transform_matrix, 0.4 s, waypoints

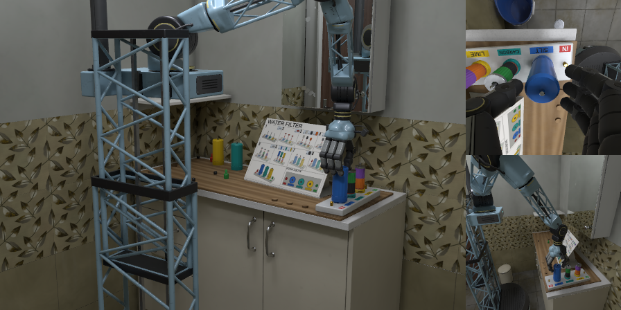R 517 -397 1031, 0 0 -100, -99 16 0, 65, tips 0 -45 176, 30 42 178, 0 43 178, -30 42 178. Base. Camera -1356 -1179 1493, 81 54 -20, 56 -83 0
matrix: -0.162 -0.987 -0.004 0.517 -0.987 0.162 0.004 -0.397 -0.003 0.005 -1.000 1.031; gripper: 0.065; thumb: 0.000 -0.045 0.176; index: 0.030 0.042 0.178; middle: 0.000 0.043 0.178; ring: -0.030 0.042 0.178
base: 0.000 0.000 0.000

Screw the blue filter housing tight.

matrix: -0.166 -0.986 -0.005 0.520 -0.986 0.166 0.003 -0.398 -0.002 0.005 -1.000 1.031; gripper: 0.057; thumb: 0.000 -0.040 0.176; index: 0.030 0.038 0.179; middle: 0.000 0.038 0.178; ring: -0.030 0.038 0.179
